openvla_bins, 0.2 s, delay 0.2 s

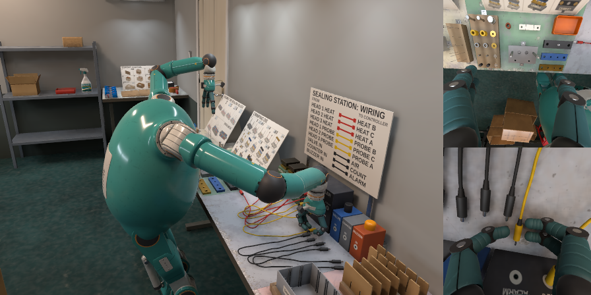R 340 320 1273, -2 94 34, -57 -28 77, 22, tips 0 -20 129, 12 19 131, -12 19 131. L -63 -205 1725, -1 94 34, 31 33 -89, 126, tips 0 75 145, 12 -74 147, -12 -74 147. Base. Camera 733, 1 -94 -34

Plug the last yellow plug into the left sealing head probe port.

128 128 128 128 128 128 32 128 132 127 128 125 128 128 124 128 128 128 128 128 128 128 255 128 128 128 128 128 128 128 128 128 128 128 128
